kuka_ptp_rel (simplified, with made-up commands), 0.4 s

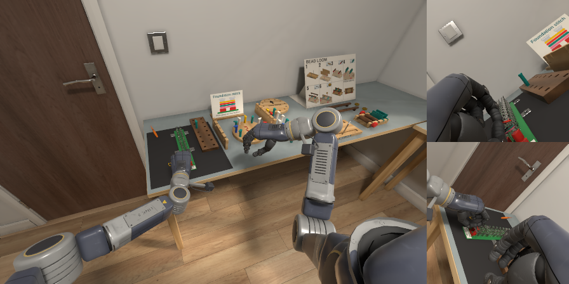R joints 42 41 -8 93 67 -106 -48, 493 -293 172, 22 27 -94, 60 72 35, 14, tips 15 32 124, 21 62 126, 3 61 125, -13 62 122, -27 64 110. L joints 5 54 -92 63 -39 -49 107, 654 -91 39, 71 -18 -68, -66 17 -73, 0, tips 18 -41 107, 20 -51 108, 6 -44 64, -10 -42 57, -22 -42 52. Torso joints 467. Base. Camera 114 -28 597, 72 -24 -65, -32 -95 0

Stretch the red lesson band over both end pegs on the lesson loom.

R: PTP_REL {A1 -0.02, A2 -0.01, A3 -0.01, A4 0.07, A5 -0.01, A6 0.00, A7 0.05}
L: PTP_REL {A1 2.10, A2 0.19, A3 2.77, A4 3.23, A5 9.34, A6 -0.14, A7 -5.68}
L: SET_middle({middle_x 0.0, middle_y 0.3, middle_z 1.1})
L: SET_little({little_x 0.1, little_y 1.0, little_z 1.1})
